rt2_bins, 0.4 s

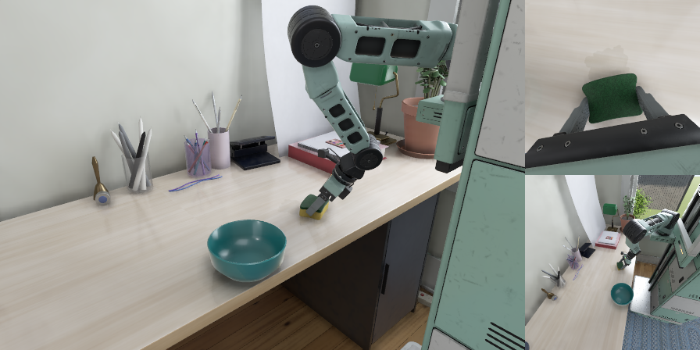R 526 56 25, 51 24 -83, 42 -91 0, 77. Camera -119 783 549, 71 -58 -41, -63 -77 0

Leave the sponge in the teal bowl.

0 127 133 143 128 128 128 79
